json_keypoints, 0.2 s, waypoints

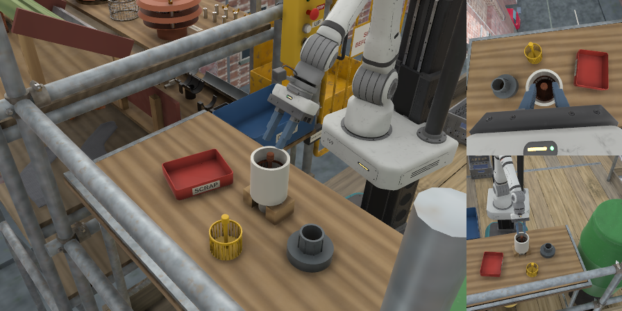R 539 141 231, 56 7 -83, 13 -99 1, 33. Camera 1071 851 866, -40 -68 -61, -86 52 -1
{"arm": {"points": [472.4, 133.4, 330.1, 535.7, 167.6, 230.5, 542.8, 115.1, 231.1]}}

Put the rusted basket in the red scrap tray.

{"arm": {"points": [474.4, 134.0, 323.0, 537.7, 168.2, 223.4, 544.8, 115.7, 223.9]}}
